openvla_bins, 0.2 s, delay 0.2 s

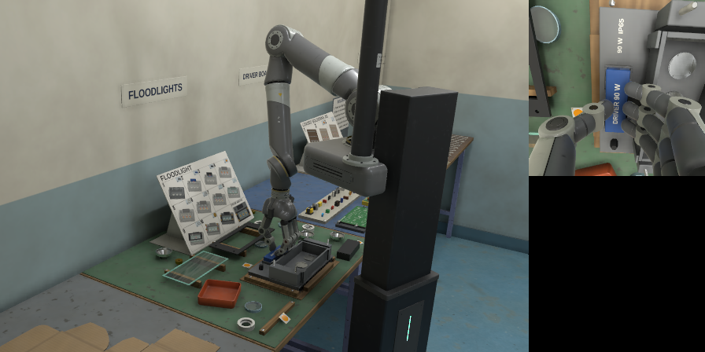R 42 235 1749, -5 96 29, 86 19 -47, 11, tips 0 -16 175, 30 19 177, 0 18 178, -30 18 178. Base. Camera 830, 4 -95 -31

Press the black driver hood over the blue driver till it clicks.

128 128 128 128 128 128 32 128 128 128 128 128 128 128 128 128 128 128 128 128 128 128
